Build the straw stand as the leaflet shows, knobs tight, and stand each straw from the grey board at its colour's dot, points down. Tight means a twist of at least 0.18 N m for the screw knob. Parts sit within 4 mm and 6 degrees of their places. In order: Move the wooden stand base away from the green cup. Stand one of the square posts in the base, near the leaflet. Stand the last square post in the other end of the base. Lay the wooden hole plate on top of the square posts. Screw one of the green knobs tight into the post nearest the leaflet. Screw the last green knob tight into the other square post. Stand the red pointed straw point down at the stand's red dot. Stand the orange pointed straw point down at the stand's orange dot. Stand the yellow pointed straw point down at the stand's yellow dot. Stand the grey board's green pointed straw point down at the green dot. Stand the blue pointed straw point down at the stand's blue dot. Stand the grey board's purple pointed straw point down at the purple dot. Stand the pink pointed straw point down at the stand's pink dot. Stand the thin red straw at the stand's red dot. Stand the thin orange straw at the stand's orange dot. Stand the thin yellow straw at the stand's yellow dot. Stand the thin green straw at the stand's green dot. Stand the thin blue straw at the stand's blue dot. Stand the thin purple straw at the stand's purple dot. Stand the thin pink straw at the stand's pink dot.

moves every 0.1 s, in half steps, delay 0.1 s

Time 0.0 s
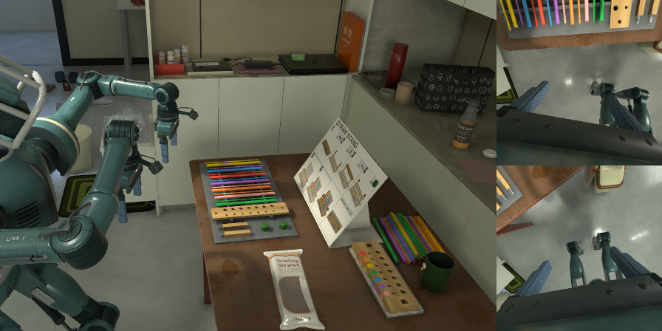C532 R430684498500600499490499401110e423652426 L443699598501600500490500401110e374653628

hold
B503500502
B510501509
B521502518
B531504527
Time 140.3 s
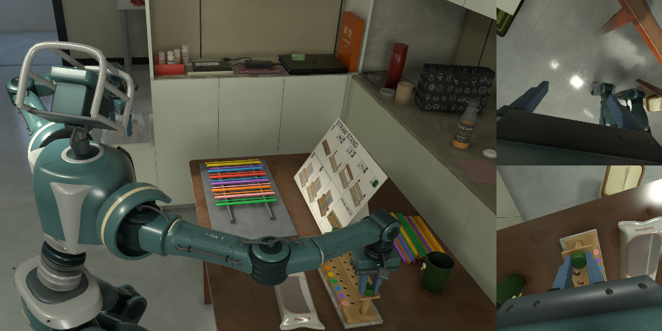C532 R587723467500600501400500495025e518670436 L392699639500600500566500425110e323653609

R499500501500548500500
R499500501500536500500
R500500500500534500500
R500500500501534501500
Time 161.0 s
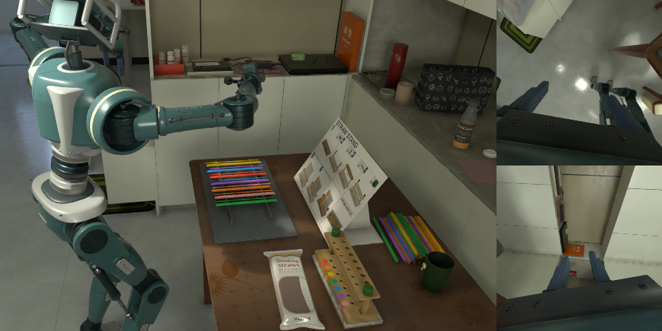C532 R515657681521510597473405515036e499639553 L373668708500600500566500425110e304622678

R491608498475534492500e489514536
R493620481465536491500e488512538
R491632462457536488500e487512536
R485636444448534486500e486516533
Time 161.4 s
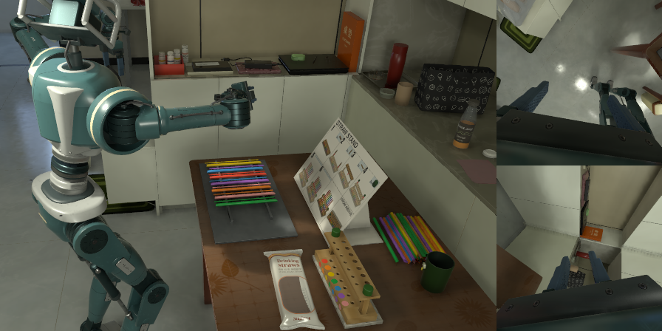C532 R513679678543526586473412539036e497642558 L373668708500600500566500425110e304622678

R480636429440532484500e484518536
R475624416435526485500
R473610407434520487500
R473594401434516487500
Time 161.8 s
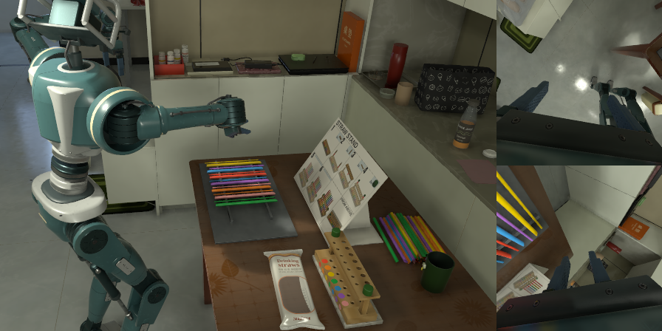C532 R508711659566554552477448582036e493645567 L373668708500600500566500425110e304622678

R473576404438514488500
R475554416447510490500
R479538430456506493500
R486524447464504495500
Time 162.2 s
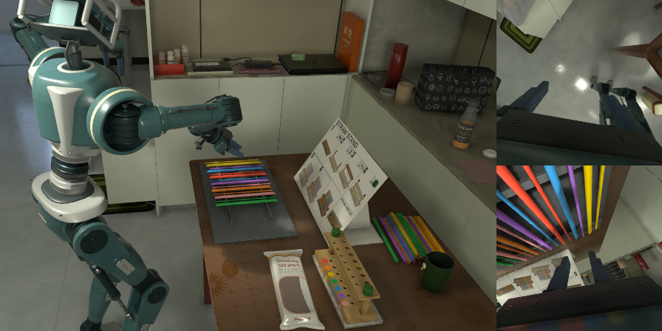C532 R503724640574564522481488597036e491647571 L373668708500600500566500425110e304622678

R490516467476504497500
R495506485
R500502494
R501500499500500500500
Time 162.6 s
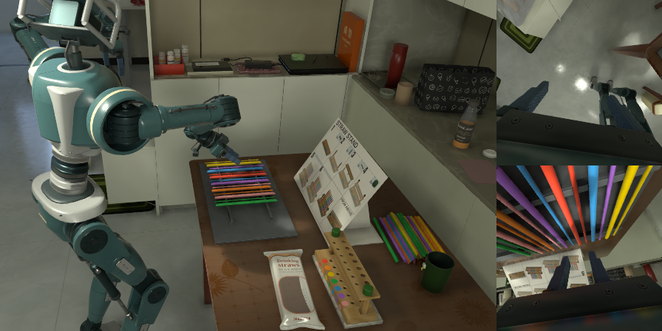C532 R501726635575565514482499598036e490648573 L373668708500600500566500425110e304622678

hold
hold
R500516500500500500478
R500530500
R500530500
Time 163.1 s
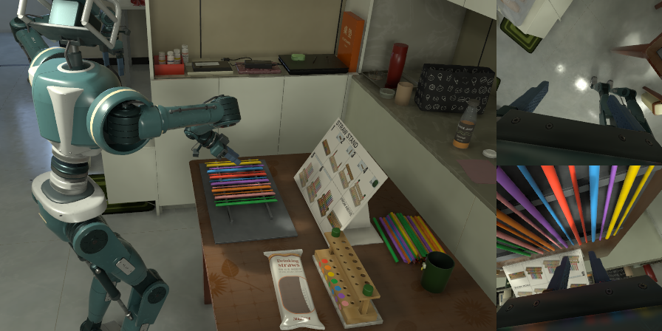C532 R502728635575565514482499598031e490649573 L373668708500600500566500425110e304622678

R499520501
R499510501
hold
hold
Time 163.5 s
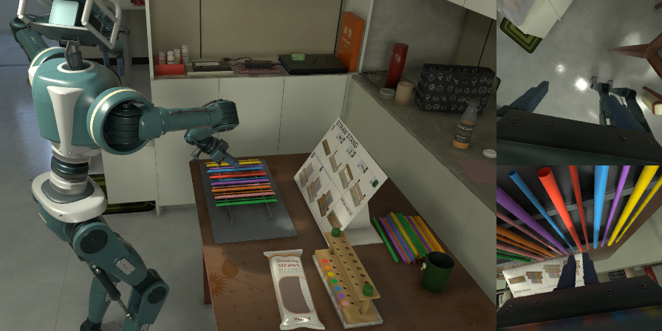C532 R501732635575565514482499598014e489652574 L373668708500600500566500424110e304622678

hold
hold
R501516499
R503532500500498500500
R501532499
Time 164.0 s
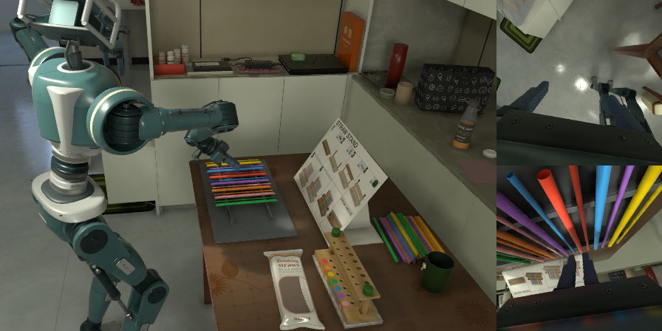C532 R502735635575565514482499598014e488653574 L373668708500600500566500424110e304622678

R503520500
R500510500
R500504500499500499500
hold
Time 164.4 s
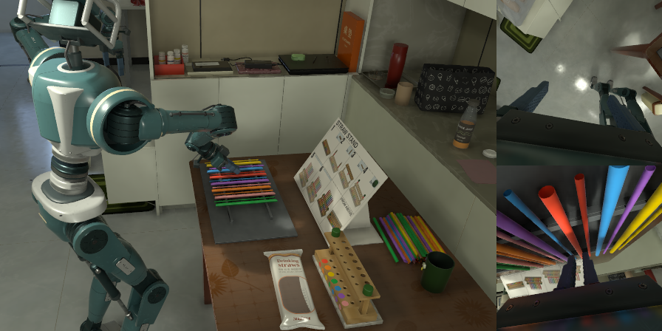C532 R502739635575565515481499598014e487656574 L373668708500600500566500424110e304622678

hold
hold
R500512500
R499524499
R499528499499500499500
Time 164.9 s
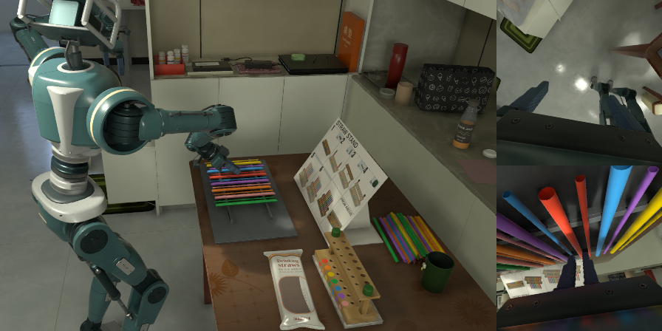C532 R502740635575564514481500598014e487657574 L373668708500600500566500424110e304622678

R500524500e494526495
R500514500
hold
hold
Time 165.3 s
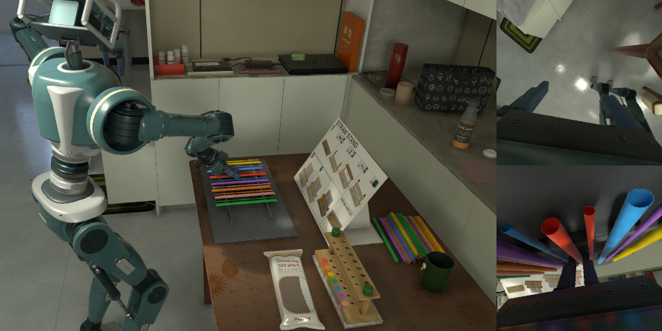C532 R502745635575564514482500598014e485662574 L373668708500600500566500425110e304622678

hold
R500500500500500500495
hold
hold
hold
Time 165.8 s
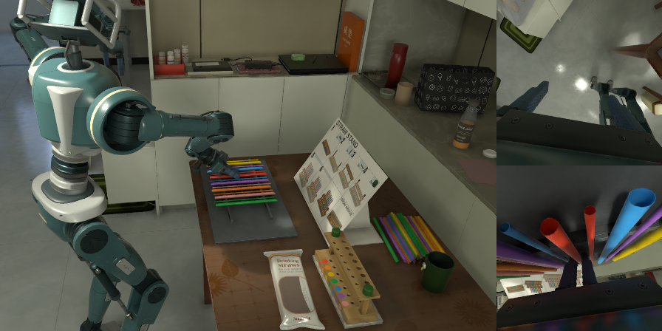C532 R502745635575564514481500598010e486662574 L373668708500600500566500424110e304622678

R500500500500498500497
hold
R500500500
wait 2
R500480500501502501500
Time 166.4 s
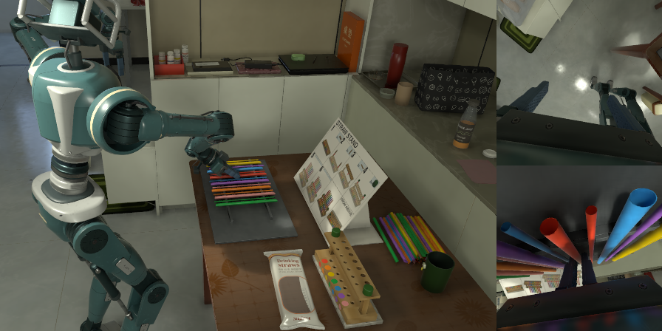C532 R502745635575564515481500598010e486662574 L373668708500600500566500425110e304622678

R501458496504504501500
R510438482516516503500
R519426466530532505500
R531412447547550507500
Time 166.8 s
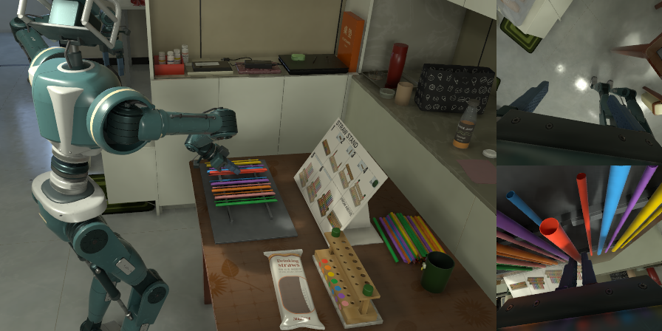C532 R503736633575564514486495599010e489657571 L373668708500600500566500425110e304622678

R538402430560564511500e548458407
R545400419567568512500e542462396
R547406414567570512500
R554420403564568512500
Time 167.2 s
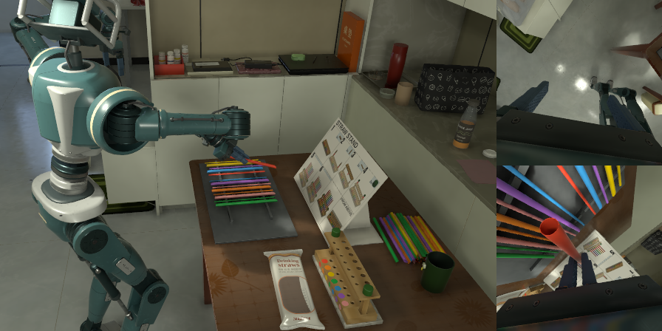C532 R510716619575566509529455585010e499649552 L373668708500600500566500424110e304622678

R559434395563566511500
R562452389559560509500
R563466384553556510500e483486362
R564474380550554510500
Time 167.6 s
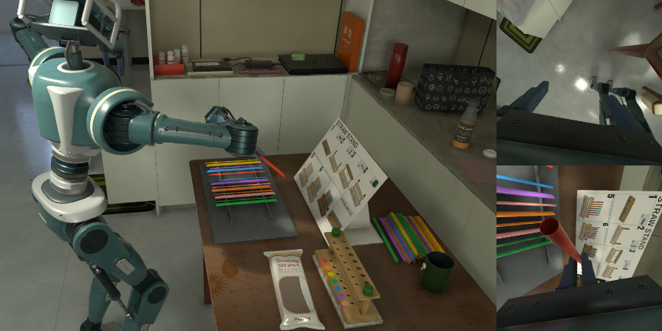C532 R523701597572570506565431533010e501646523 L373668708500600500566500424110e304622678

R563478382549552508500
R564480380550552507500
R564480383547550507500
R563480384547550507500
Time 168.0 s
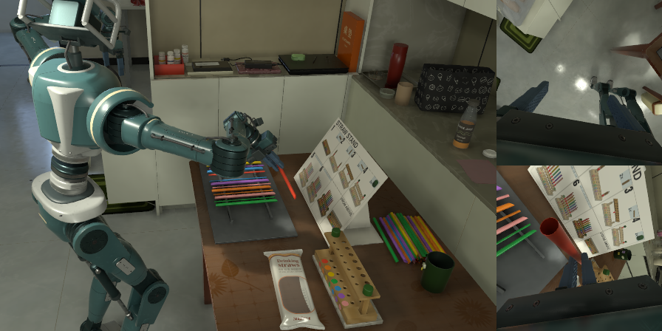C532 R539695568568573505571436471010e489643488 L373668708500600500566500424110e304622678

R563480384549550508500
R564478383549550508500
R564478383549550508500
R561480386549550508500
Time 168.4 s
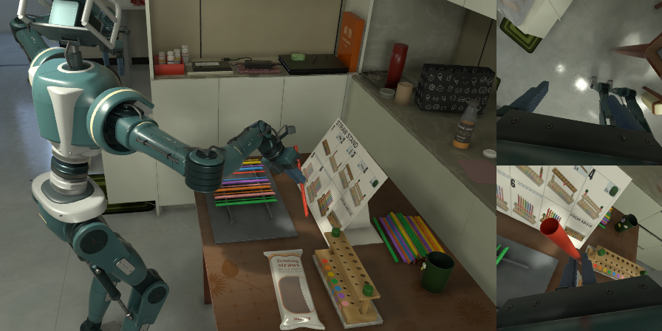C532 R552691546565576507558457431010e479641476 L373668708500600500566500425110e304622678

R563480390547550507500
R568486405542542507500
R572492425533534505500
R568504459520522502500
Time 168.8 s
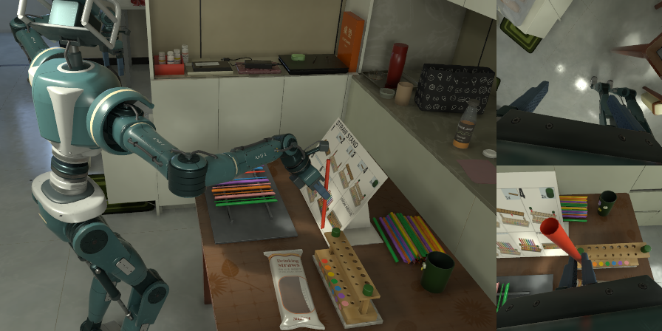C532 R566687522563577511529490405010e472639470 L373668708500600500566500424110e304622678

R562512488510510501500
R546512503
R529508504
R513504503
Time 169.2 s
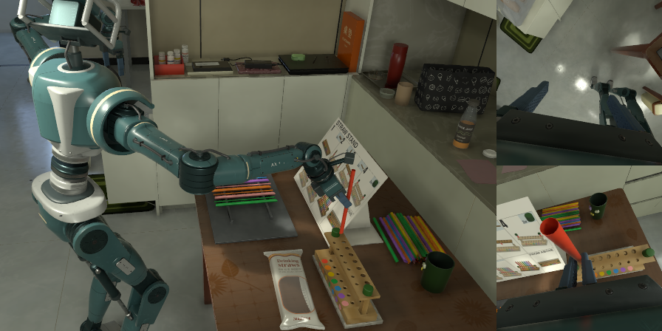C532 R580689517563577512519501402010e478641475 L373668708500600500566500425110e304622678

hold
hold
hold
hold
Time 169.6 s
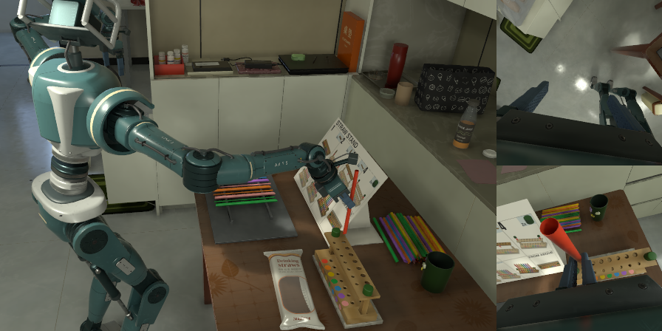C532 R581689517563577512519500402010e479641476 L373668708500600500566500424110e304622678

R500502500
R500508500
R501512501
R503512500
R503510500
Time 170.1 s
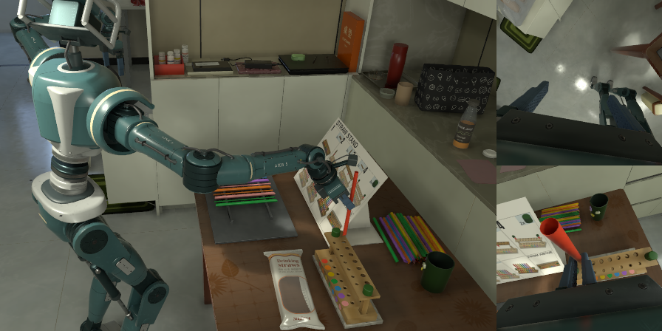C532 R581691518563577512519500402010e480641477 L373668708500600500566500425110e304622678

R501510501
R501510501
R501512501
R501512501
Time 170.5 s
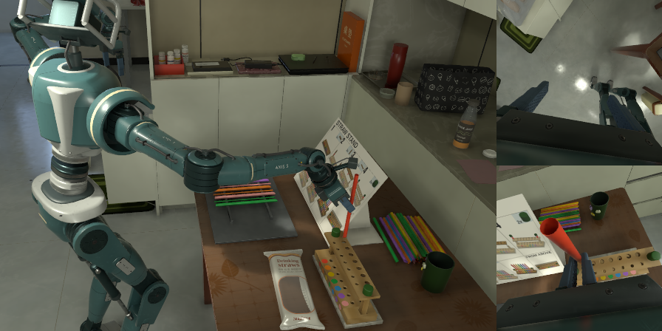C532 R582693518563577512519500402010e480641477 L373668708500600500566500425110e304622678

R501510501
R503510500
R503510500
R503510500
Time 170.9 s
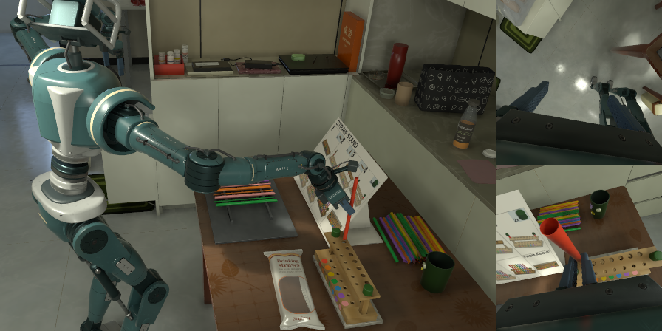C532 R582696518563577512519500402010e481642478 L373668708500600500566500425110e304622678

R503510500
R501512499
R500512500
R501508501
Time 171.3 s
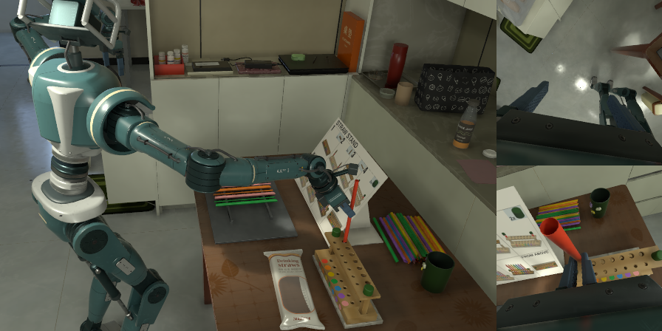C532 R583698518563577512519500402010e481642478 L373668708500600500566500424110e304622678

hold
hold
R501520499
R500542500
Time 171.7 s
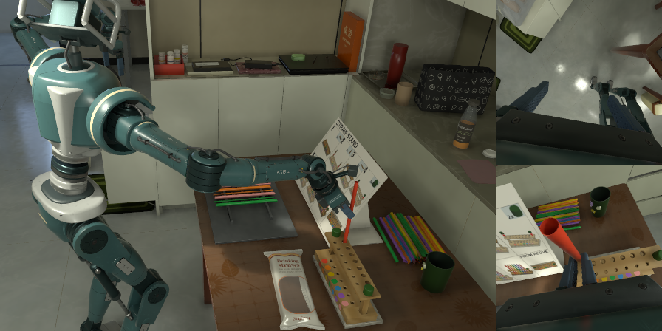C532 R583699518563577512519500402010e482642479 L373668708500600500566500424110e304622678

R500554500
R500556500
R497556500
R497550500
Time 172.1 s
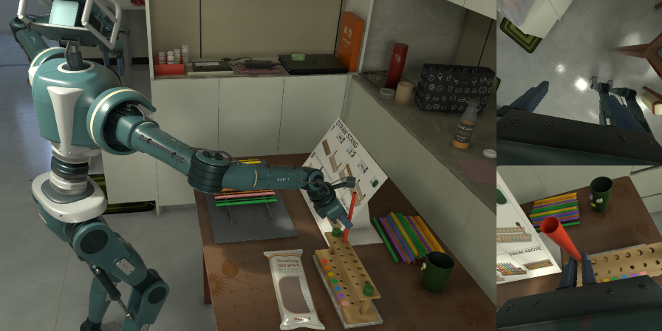C532 R583710518563577512519500402010e483644480 L373668708500600500566500424110e304622678

R499538501
R500526500
R500514500
hold
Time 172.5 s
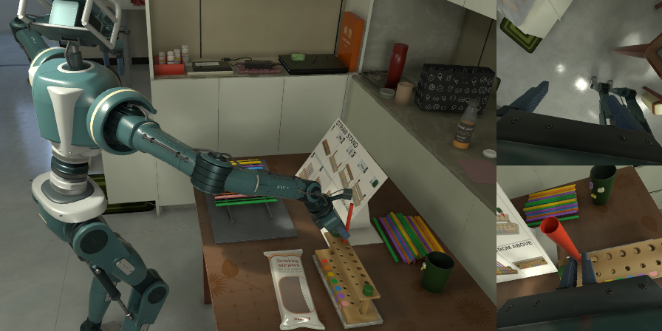C532 R582718518563577512519500402010e485646482 L373668708500600500566500425110e304622678

hold
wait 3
R501498499
hold
hold
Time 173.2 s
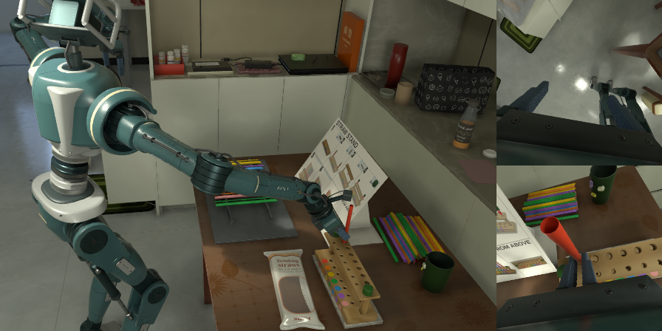C532 R582719518563577512519500402010e485646483 L373668708500600500566500425110e304622678

hold
R500500500500500500504
hold
hold
hold
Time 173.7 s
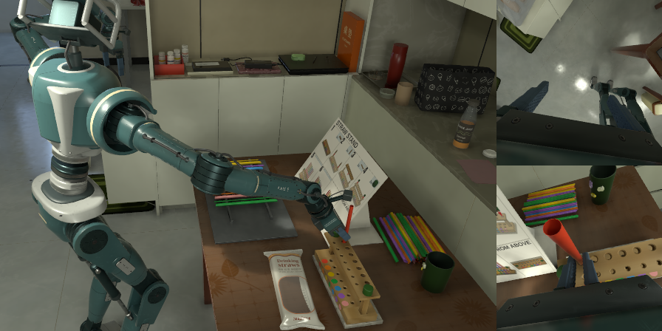C532 R582719518563577512519500402014e485646483 L373668708500600500566500424110e304622678

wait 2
R479496497
R453494496499500499500
R428492497493494499500
R410494511484484499500
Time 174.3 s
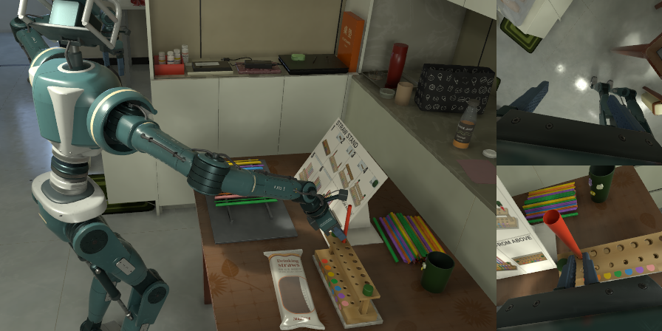C532 R575718517563577512519499402014e479643476 L373668708500600500566500424110e304622678

R409502551464464495500
R420510590444442491500
R429512610436432488500
R430514615433430488500
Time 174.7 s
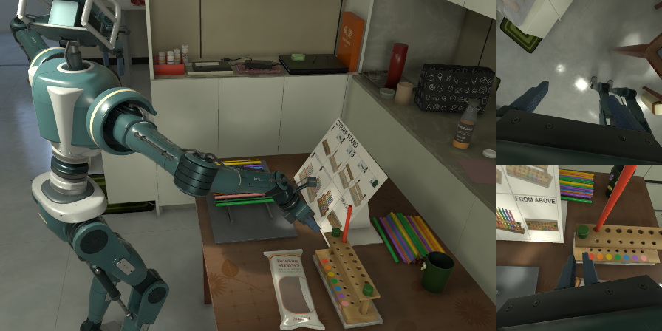C532 R557718530564576508548468418014e478643475 L373668708500600500566500425110e304622678

R430514615433430488500
R430514615433432488500e550530561
R432512613433432488500
R432510616433430488500
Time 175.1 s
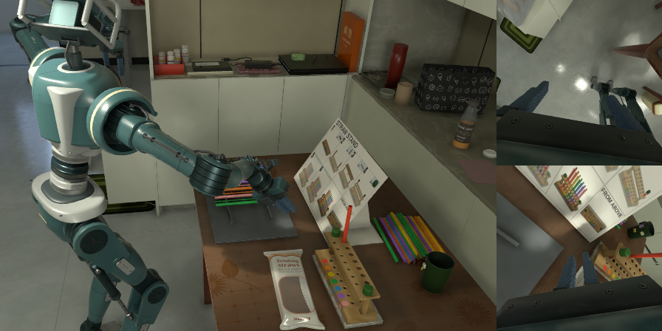C532 R541721555569573505572434479014e489649488 L373668708500600500566500425110e304622678

R430514612431432490500
R432516613431432490500e546528611
R435516609433432488500e537524618
R437518607433430488500e527520620
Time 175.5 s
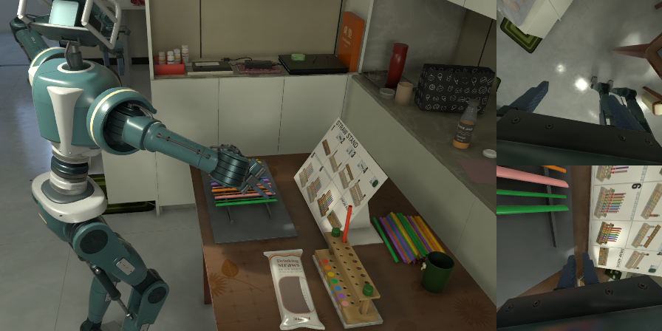C532 R525724580573569506557435550014e498656512 L373668708500600500566500424110e304622678

R439522601433430488500e517514619
R442522595433432488500e508506620
R448522585440438489500e499500609
R456524573447444490500
